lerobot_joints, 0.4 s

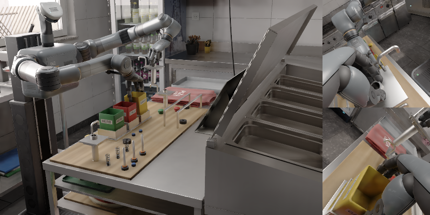R joints 78 47 -66 111 94 -54 -12, 504 88 143, 6 5 -100, 2 100 6, 79, tips 16 1 124, 28 96 125, 6 97 125, -14 43 56. L joints 81 80 -58 82 142 -103 -59, 513 289 275, -21 -1 -98, 13 99 -4, 15, tips 17 -31 123, 25 -60 124, 6 -65 123, -14 -42 56. Torso joints 632. Base. Camera 1389 -1451 649, -41 86 -31, 90 43 -2
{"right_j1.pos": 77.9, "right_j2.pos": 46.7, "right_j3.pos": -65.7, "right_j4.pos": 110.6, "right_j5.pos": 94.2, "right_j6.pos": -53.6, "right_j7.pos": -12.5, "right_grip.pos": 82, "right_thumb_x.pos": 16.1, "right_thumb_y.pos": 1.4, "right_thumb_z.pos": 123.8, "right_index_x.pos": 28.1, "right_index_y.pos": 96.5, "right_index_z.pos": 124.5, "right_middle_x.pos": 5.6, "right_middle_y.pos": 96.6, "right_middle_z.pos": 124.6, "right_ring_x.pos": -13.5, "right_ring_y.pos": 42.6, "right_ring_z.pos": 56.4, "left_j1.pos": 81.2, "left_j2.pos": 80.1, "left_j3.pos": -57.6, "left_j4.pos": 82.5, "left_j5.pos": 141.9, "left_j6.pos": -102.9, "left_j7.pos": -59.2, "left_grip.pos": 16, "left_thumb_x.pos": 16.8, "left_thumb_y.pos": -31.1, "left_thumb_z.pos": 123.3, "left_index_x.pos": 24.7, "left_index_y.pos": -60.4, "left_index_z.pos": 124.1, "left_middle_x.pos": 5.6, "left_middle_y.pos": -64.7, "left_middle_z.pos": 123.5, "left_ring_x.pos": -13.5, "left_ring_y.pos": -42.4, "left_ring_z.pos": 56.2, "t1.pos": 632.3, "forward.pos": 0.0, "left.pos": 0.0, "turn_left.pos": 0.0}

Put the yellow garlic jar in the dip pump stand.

{"right_j1.pos": 78.7, "right_j2.pos": 44.1, "right_j3.pos": -66.6, "right_j4.pos": 107.4, "right_j5.pos": 95.0, "right_j6.pos": -55.6, "right_j7.pos": -13.4, "right_grip.pos": 66, "right_thumb_x.pos": 19.1, "right_thumb_y.pos": 22.3, "right_thumb_z.pos": 123.8, "right_index_x.pos": 27.3, "right_index_y.pos": 85.8, "right_index_z.pos": 125.8, "right_middle_x.pos": 4.6, "right_middle_y.pos": 86.6, "right_middle_z.pos": 124.6, "right_ring_x.pos": -13.4, "right_ring_y.pos": 42.2, "right_ring_z.pos": 56.7, "left_j1.pos": 81.3, "left_j2.pos": 80.1, "left_j3.pos": -57.6, "left_j4.pos": 82.5, "left_j5.pos": 142.0, "left_j6.pos": -102.9, "left_j7.pos": -59.1, "left_grip.pos": 0, "left_thumb_x.pos": 20.7, "left_thumb_y.pos": -59.9, "left_thumb_z.pos": 111.3, "left_index_x.pos": 23.9, "left_index_y.pos": -48.5, "left_index_z.pos": 119.5, "left_middle_x.pos": 5.6, "left_middle_y.pos": -47.3, "left_middle_z.pos": 115.0, "left_ring_x.pos": -13.4, "left_ring_y.pos": -42.5, "left_ring_z.pos": 56.1, "t1.pos": 632.4, "forward.pos": 0.0, "left.pos": 0.0, "turn_left.pos": 0.0}
